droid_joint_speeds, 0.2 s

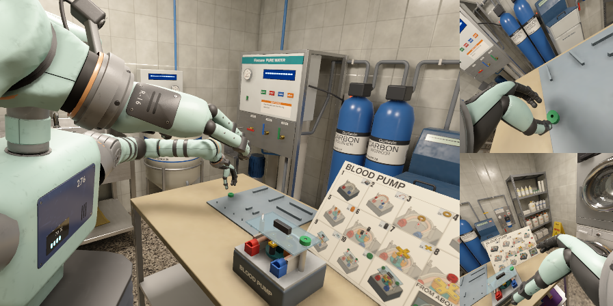R joints 79 98 -15 134 -102 78 -89, 374 -154 438, 22 80 -56, 96 -29 -4, 81, tips 13 -10 103, 18 89 104, 3 90 105. L joints -8 76 18 102 71 -83 93, 423 598 61, 13 -9 -99, -55 -84 0, 36, tips 13 -15 105, 20 -63 105, 5 -64 106. Torso joints 227. Base. Camera 402 -474 516, 1 96 -28, 100 0 5

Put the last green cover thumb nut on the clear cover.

[0.00, 0.00, 0.00, 0.00, 0.00, 0.00, 0.00, 0.00, 0.000, 0.000, 0.000, 0.000, 0.000, 0.000, 0.000, 0.000, 0.000, 0.13, -0.11, -0.22, -0.07, -0.20, 0.11, 0.00, 0.55, 0.000, 0.000, 0.000, 0.000, 0.000, 0.000, 0.000, 0.000, 0.000, 0.000, 0.000, 0.000, 0.00]
